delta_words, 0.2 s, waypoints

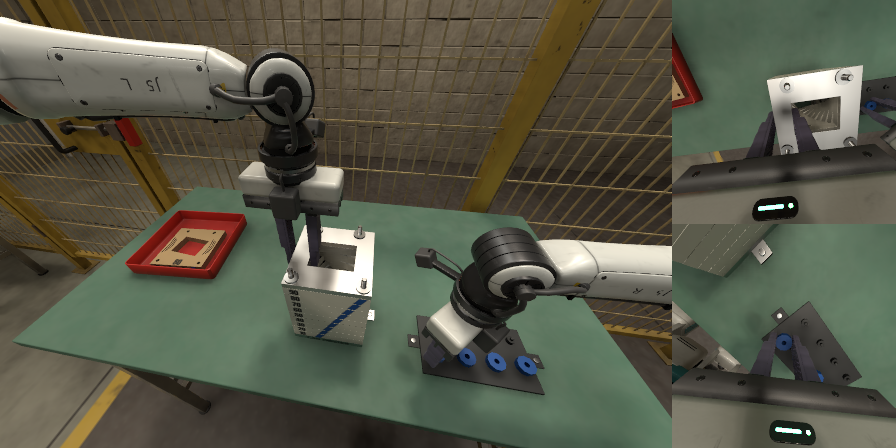R 190 452 159, 0 100 0, 83 0 55, 28. L -57 303 261, 0 100 0, 99 0 -16, 30. Base. Head 1 41. Camera 472, 0 65 76, 100 0 0

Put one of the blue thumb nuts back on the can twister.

R up 1 away 1 tipaway 0 close 13 L down 3 tipaway 0 open 16 B500500500 E501500
